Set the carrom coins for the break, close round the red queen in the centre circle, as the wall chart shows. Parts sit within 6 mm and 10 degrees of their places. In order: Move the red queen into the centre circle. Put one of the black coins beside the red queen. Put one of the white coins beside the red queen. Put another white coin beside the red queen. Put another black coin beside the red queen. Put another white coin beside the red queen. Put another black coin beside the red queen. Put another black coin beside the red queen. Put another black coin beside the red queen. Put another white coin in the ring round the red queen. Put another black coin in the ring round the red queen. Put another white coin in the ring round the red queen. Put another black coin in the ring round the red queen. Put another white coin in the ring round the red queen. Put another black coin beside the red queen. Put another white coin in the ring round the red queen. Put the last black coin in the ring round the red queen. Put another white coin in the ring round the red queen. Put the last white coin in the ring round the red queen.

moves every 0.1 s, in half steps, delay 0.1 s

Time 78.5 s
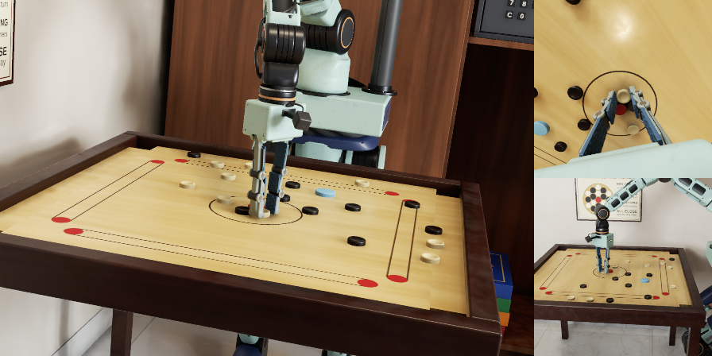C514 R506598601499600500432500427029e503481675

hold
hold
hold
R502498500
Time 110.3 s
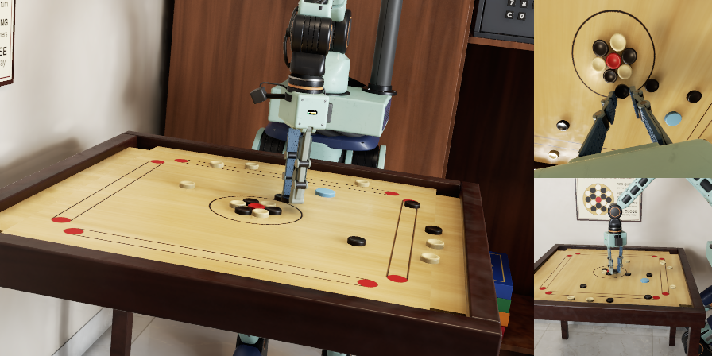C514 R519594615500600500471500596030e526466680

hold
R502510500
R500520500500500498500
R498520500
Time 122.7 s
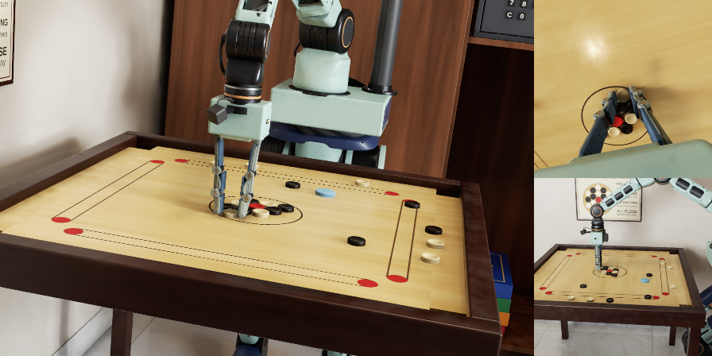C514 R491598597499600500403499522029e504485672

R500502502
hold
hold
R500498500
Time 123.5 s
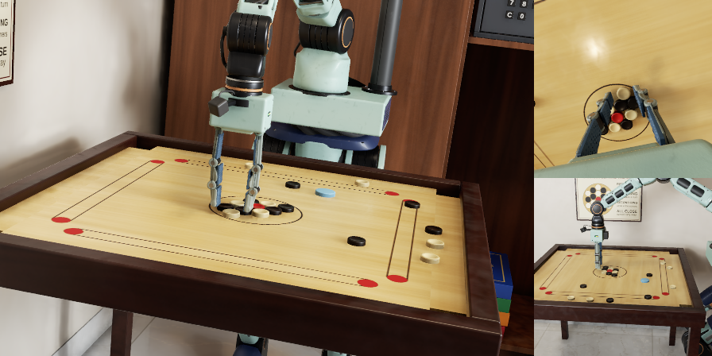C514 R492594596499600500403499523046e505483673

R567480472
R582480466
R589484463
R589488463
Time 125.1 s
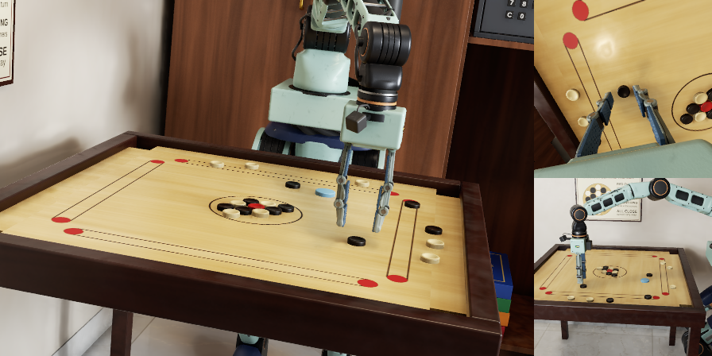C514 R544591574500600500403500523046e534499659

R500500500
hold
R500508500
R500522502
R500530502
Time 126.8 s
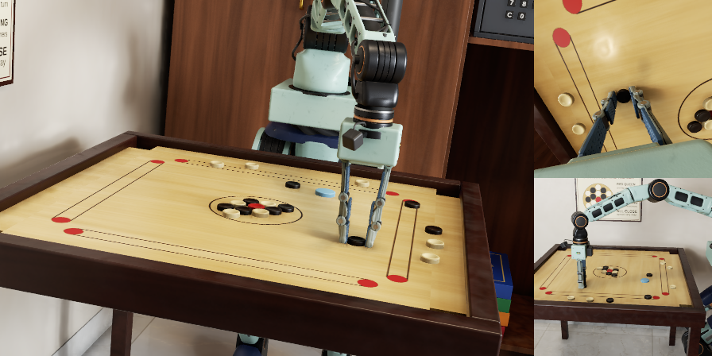C514 R544598575500600500403500523030e534501658

R500496500500500500494
R500484500
R496472501500498500500
R478472509500492500500
R457480518500486500500
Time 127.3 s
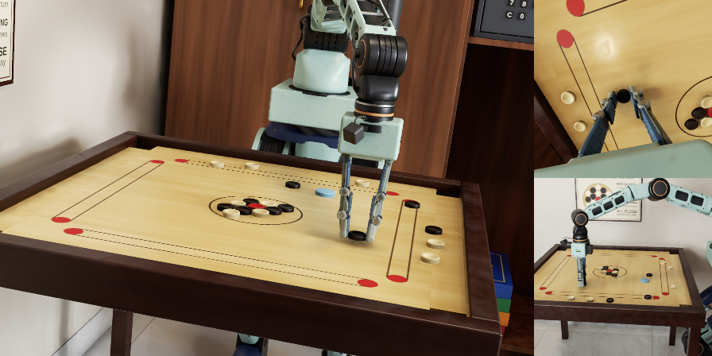C514 R543594575500600499402500521030e533497659

R433484526500478500500e449464518
R416486533502472500500
R409490536502468498500
R411496539500468500500
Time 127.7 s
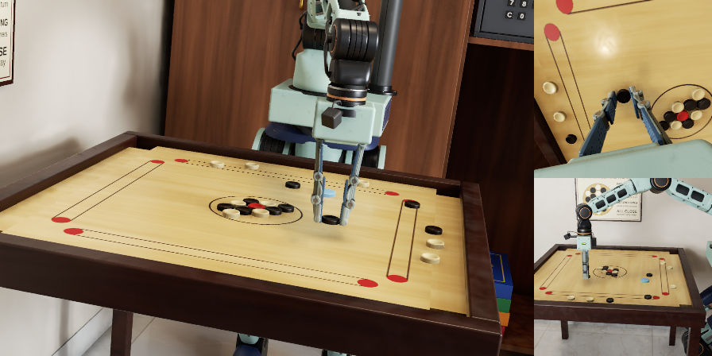C514 R528591581500600500400500503030e521489665

R409504536500470500500
R412510535500470500500
R424514531502474500500
R441512525500480502500
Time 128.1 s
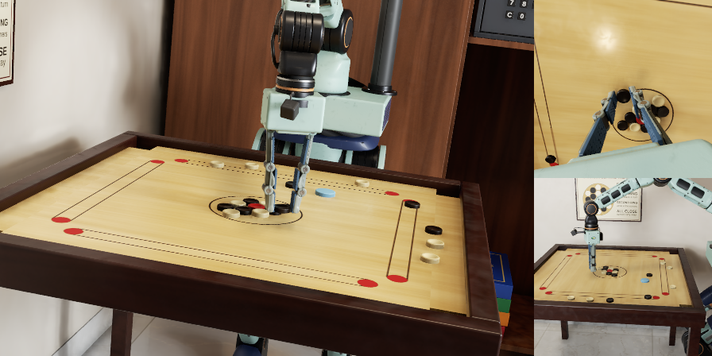C514 R508592589501600500402501480030e509485670

R461510516500486502500
R476508508500492500500
R490506502
R496502501
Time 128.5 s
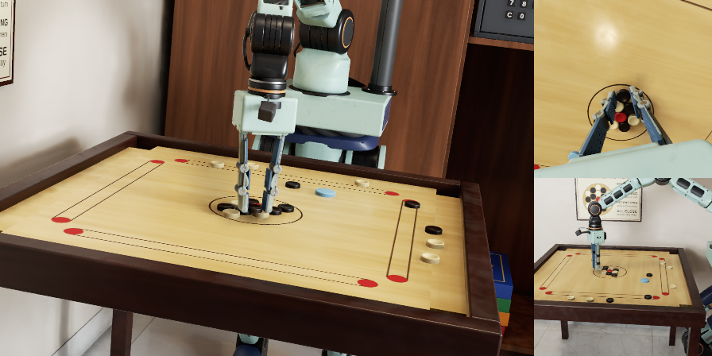C514 R501594593500600500404500471030e505485672

hold
hold
R500510500502500500500
R500518500502498502500
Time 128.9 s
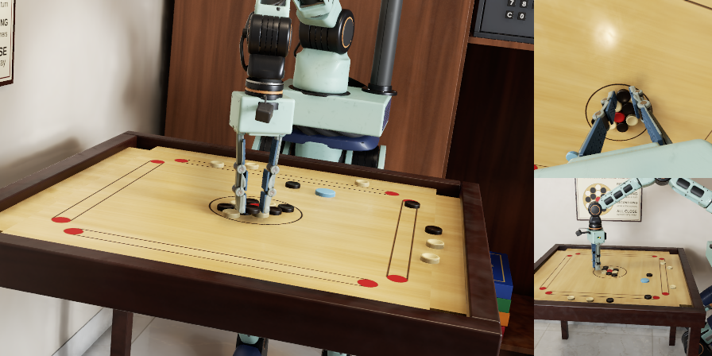C514 R500595593500600500404500471030e505485671

R500518500
R500512500
hold
R500504500500502500510
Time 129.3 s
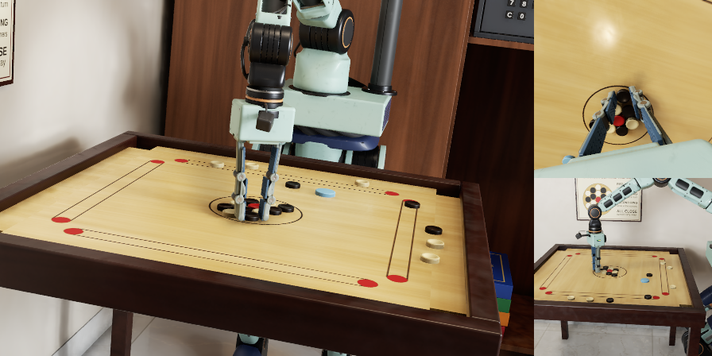C514 R500598593499600500405499470030e506487670

hold
hold
hold
R501498496
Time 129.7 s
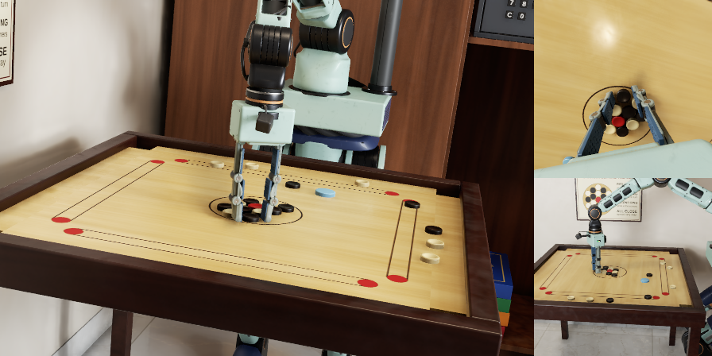C514 R500598593499600500404499471040e506487670

R507498479
R512500463
R511502471
R504500490
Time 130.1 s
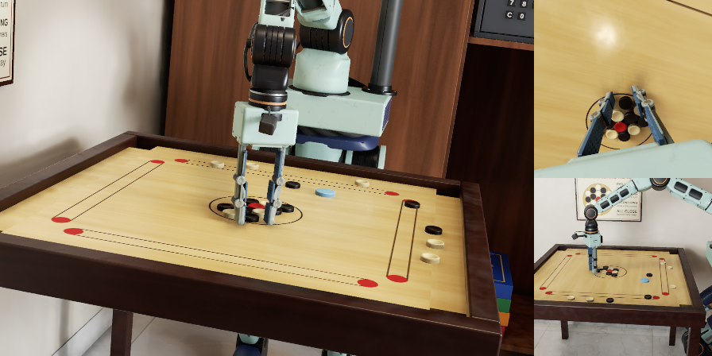C514 R502598587499600500404500471040e508492667

hold
R500500500500500500478
hold
hold
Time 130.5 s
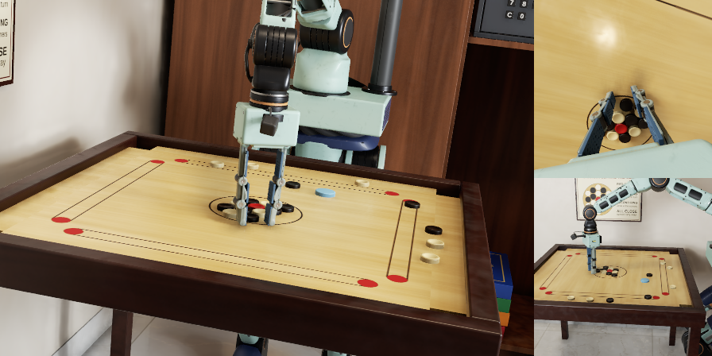C514 R502598587499600500404500471027e508492667

hold
hold
R497500504
R496502510
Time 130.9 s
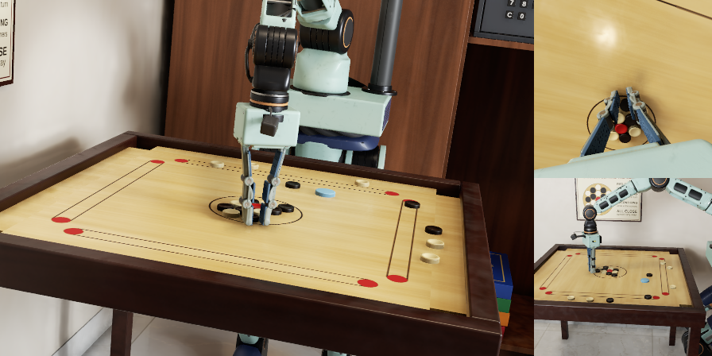C514 R502598587499600500404500471018e508491667

R494502513
R496500514
R496498510
R499500506
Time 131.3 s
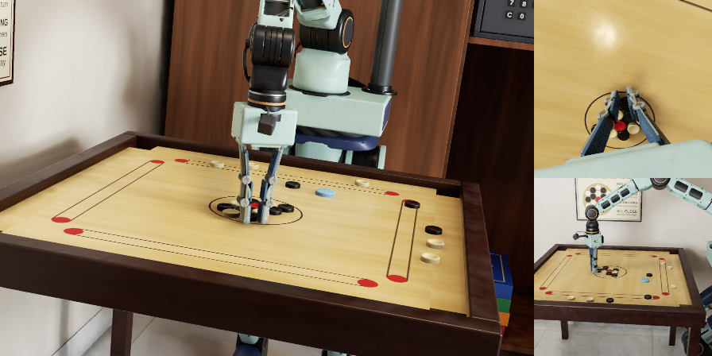C514 R501598590499600500404499471018e507489669

hold
R500498500
R501484496
R508470489500498500528
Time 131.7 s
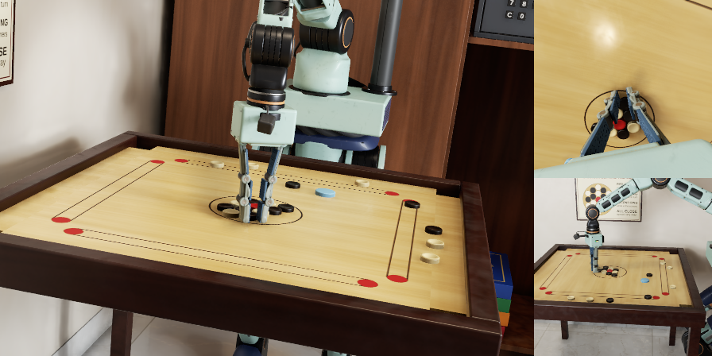C514 R501597590499600500404500471018e507488669

R527468484496494497500
R550476479495490495500
R575478475491484495500
R594476466489480494500
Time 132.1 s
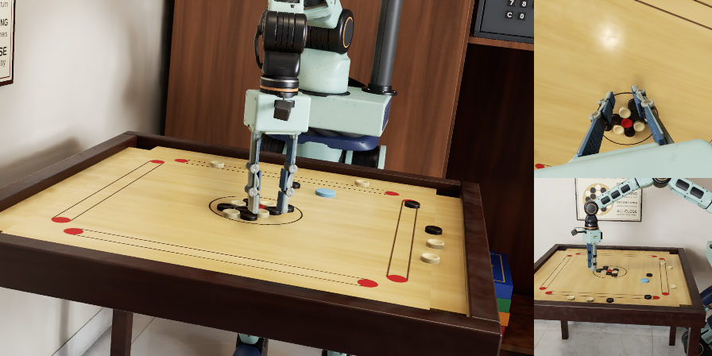C514 R511591585503600496407501463046e510486669

R603478465489480492500
R605484464487478490500
R601488465487478492500e520506491
R603492465487480492500
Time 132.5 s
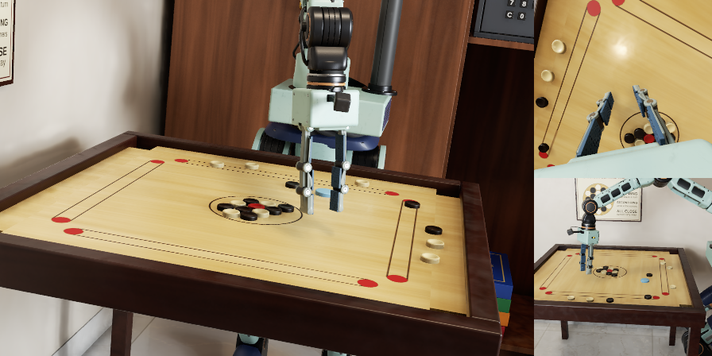C514 R534587578509599488414502449046e516486667

R601500463487480492500
R601504463487478490500
R601506463487478490500
R601510465487480492500
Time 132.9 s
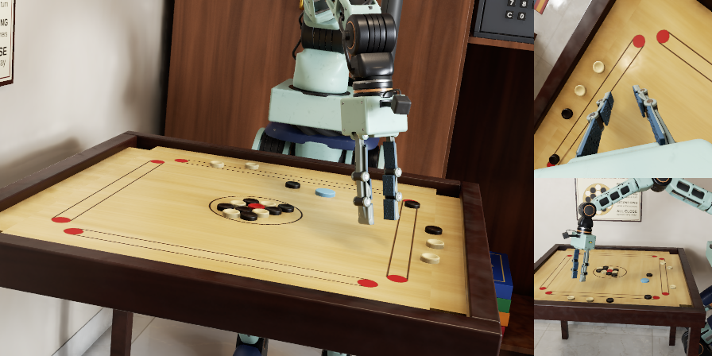C514 R556587569518597482424502435046e523491663

R586514471489482492500
R566512476491486495500
R543510482493492495500
R528508490496494497500
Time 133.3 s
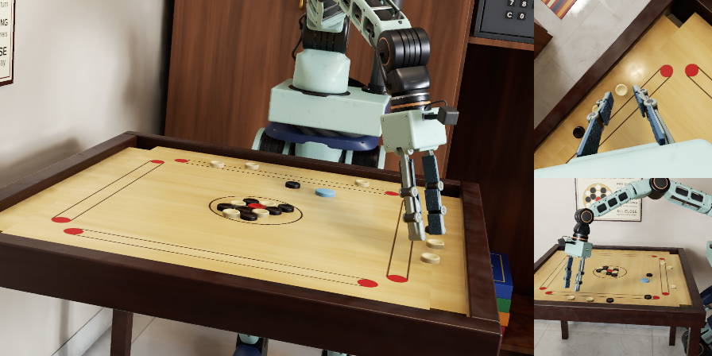C514 R571589564524595478431501428046e528496660

R509504495
hold
R500500500
hold
R500502500
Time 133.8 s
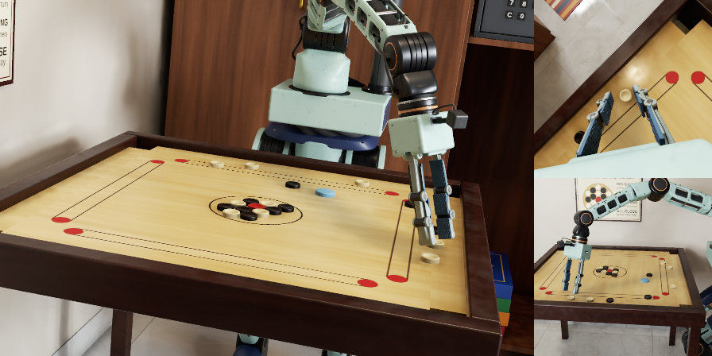C514 R573590563525594477432500427046e530498659

R498514500498500498500
R496526499
R496528499
R498522498
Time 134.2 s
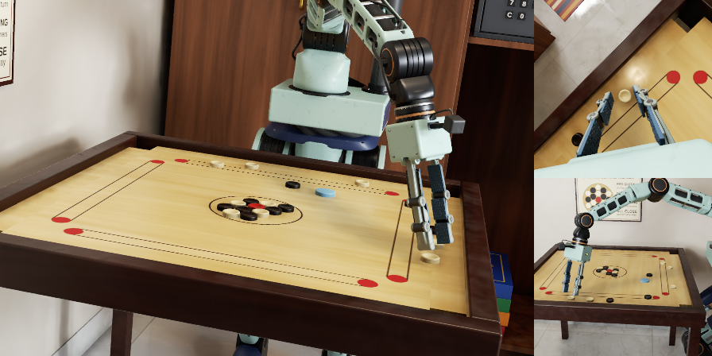C514 R573593563526594477432501427046e529500659

R500516500
R500510500
R500504500
hold
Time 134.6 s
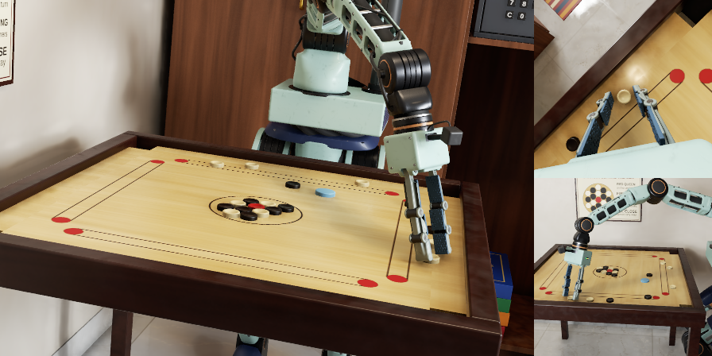C514 R573597563526594477432500427046e529502658

R500500500500500500480
hold
hold
hold
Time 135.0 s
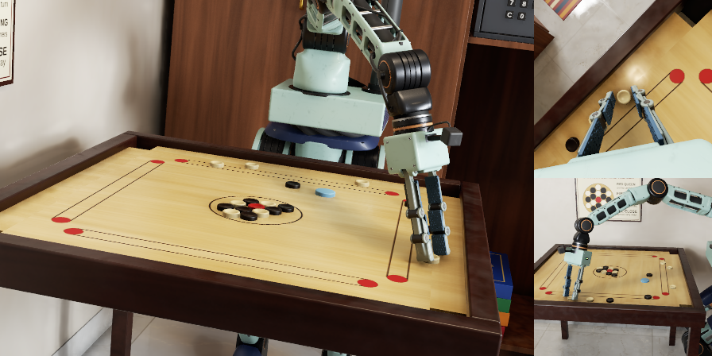C514 R573597563526594477432500427032e529502658

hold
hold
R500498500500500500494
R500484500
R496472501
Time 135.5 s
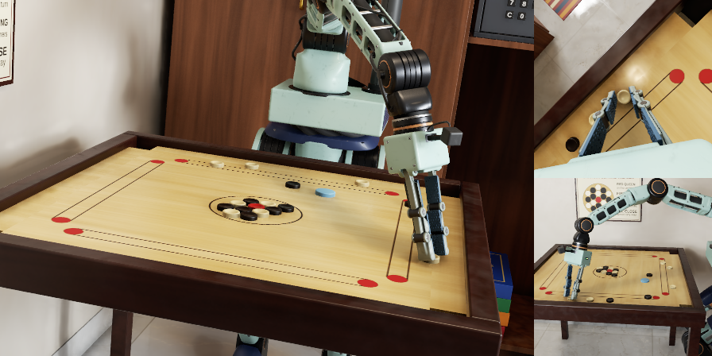C514 R573596563526594477432500427030e529501658

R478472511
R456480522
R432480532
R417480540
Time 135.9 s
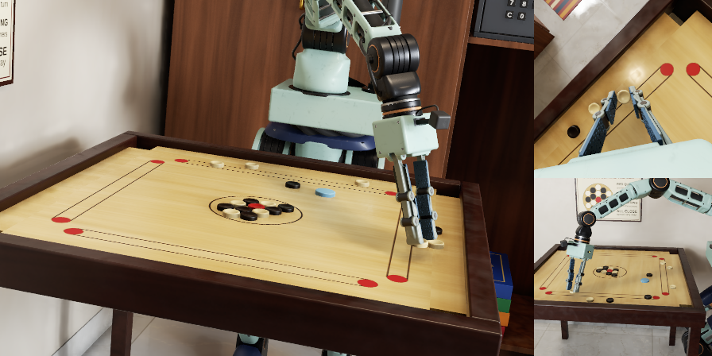C514 R564591567526594476432500427029e522493662

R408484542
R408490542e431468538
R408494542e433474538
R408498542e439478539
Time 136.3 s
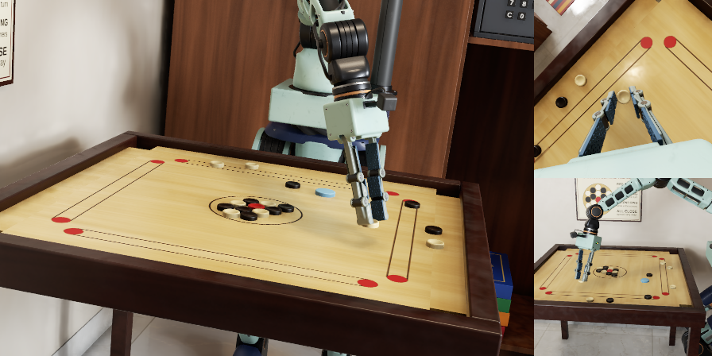C514 R543588577526594476432500427031e507485671

R408504542e444484538
R408508542e445488538
R408512542e448494536
R411518541e448498536
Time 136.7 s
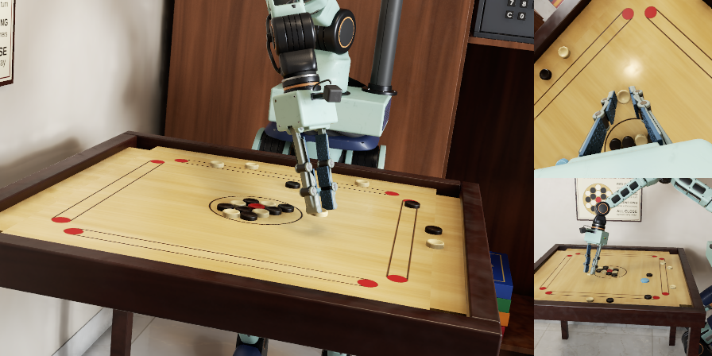C514 R523589587526594476432500427029e494482680

R426518535e457502530
R441516527e468504523
R459514518e479504515
R476510510e489502508
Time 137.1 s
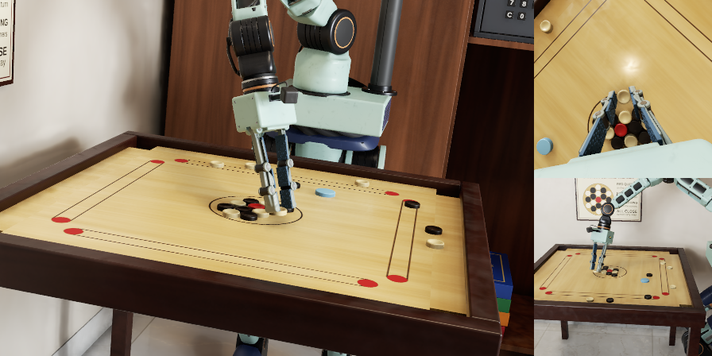C514 R509593593526594476432501426029e487483685

R491504505e495500503
Re497500504
R500500500
hold
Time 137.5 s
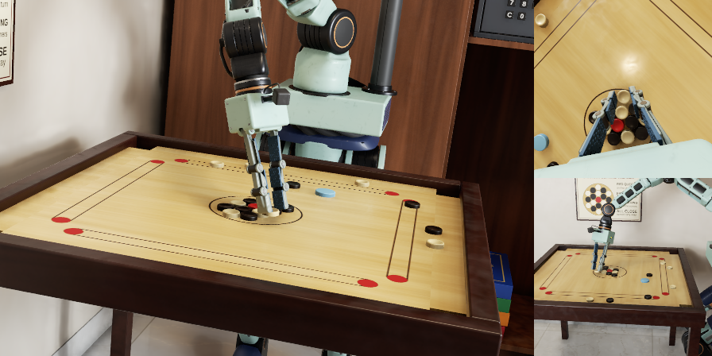C514 R508594594526594477432501426029e486483685

R500502500
R498510500500502502500
R498520500
R498518502
R495512503
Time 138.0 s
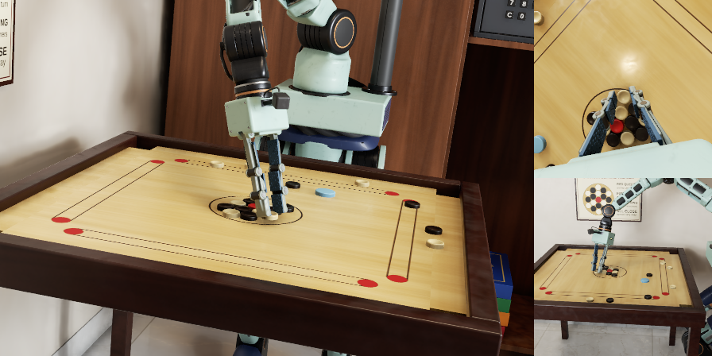C514 R508596594525594477432500427029e486484685

R495506503
R498504502500500500516
hold
hold
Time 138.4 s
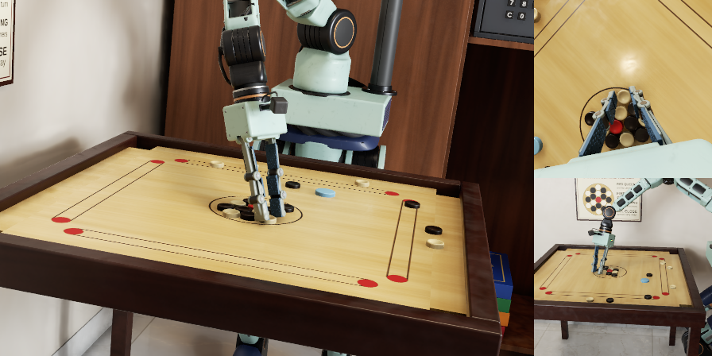C514 R507597594525594476432500427034e485485685

hold
R500496500
R500482500
R506468499
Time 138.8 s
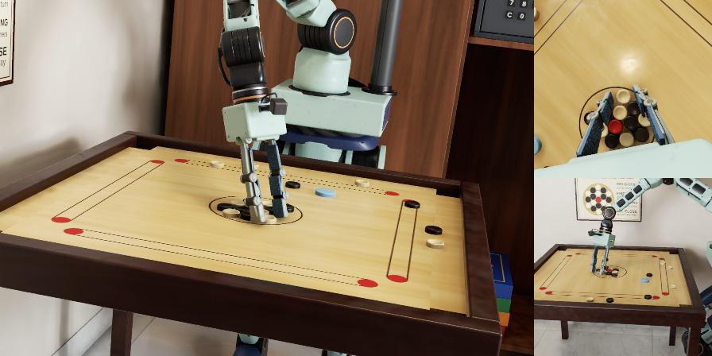C514 R507597594525594477432500427046e485484685

R528468502501494504500
R554476506505488507500
R580480508507484509500
R598480509506482511500
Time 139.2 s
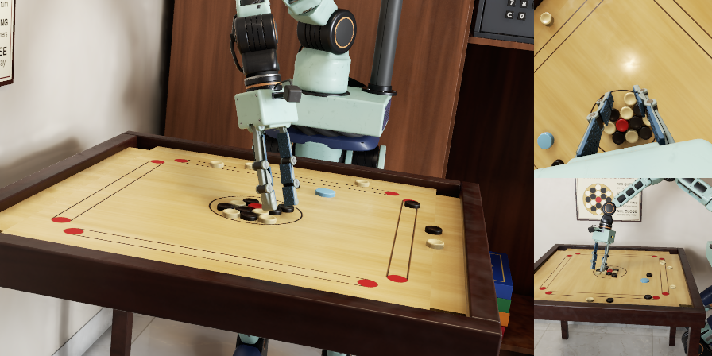C514 R515591595523595480436499423046e493478683

R608480511506480513500
R609486513506478513500
R609490513506478513500
R608494511508478513500
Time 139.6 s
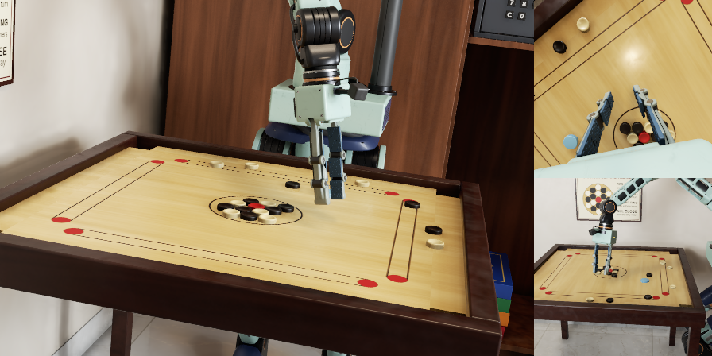C514 R539587597516598487449497414046e509474678

R608500511508480511500
R607506513506480511500
R607508513506478513500
R608512511506478511500
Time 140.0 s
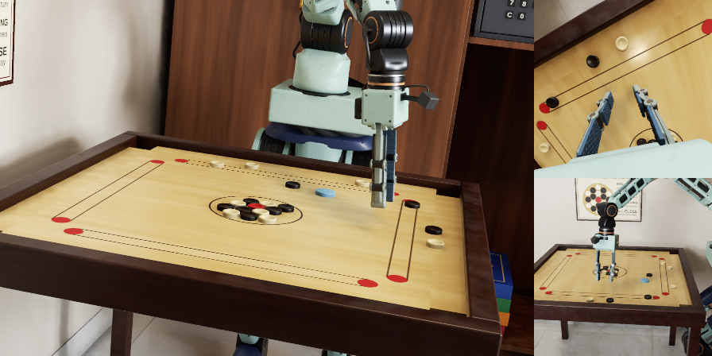C514 R560587599509599494462498408046e521475673

R592516510507482509500
R569514509503488509500
R548512505501490506500e532520487
R528508502502494502500
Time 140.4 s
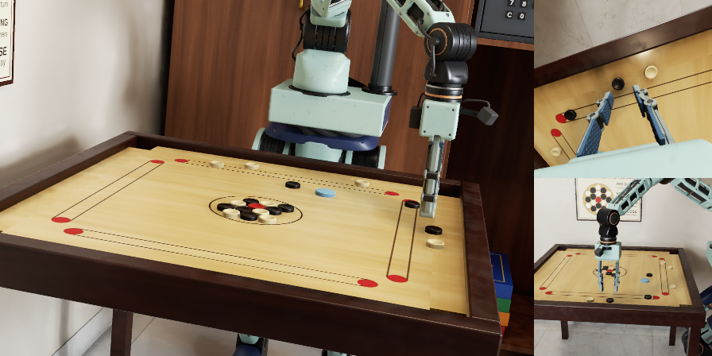C514 R580590602501600499475499403046e536480668

R510504500
R504500501
hold
R500500500
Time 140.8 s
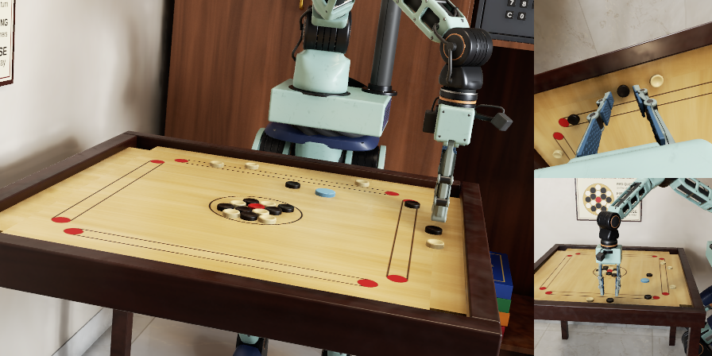C514 R584591602500600500477500403046e538482667

R500502500
R500514500
R500526500500498500500
R500528500
R500522500500500500500
